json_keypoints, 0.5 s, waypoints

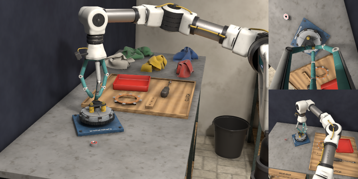R 675 -17 112, 0 0 -100, 50 -87 0, 16, tips 0 -15 200, 12 7 200, -12 7 200. Base. Camera 274 1241 609, 18 -92 -34, -98 -20 2
{"arm": {"points": [674.9, -17.3, 232.1, 665.5, -1.2, 112.2, 683.5, -32.5, 112.0], "thumb": [0.0, -14.8, 199.7], "index": [12.4, 7.2, 199.7], "middle": [-12.3, 7.0, 199.7]}, "base": [0.0, 0.0, 0.000]}

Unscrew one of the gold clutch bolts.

{"arm": {"points": [674.8, -17.2, 231.8, 687.2, -3.2, 111.9, 662.6, -29.7, 111.7], "thumb": [0.0, -13.9, 199.0], "index": [12.2, 7.1, 199.5], "middle": [-11.9, 7.1, 199.0]}, "base": [-0.1, 0.0, 0.000]}
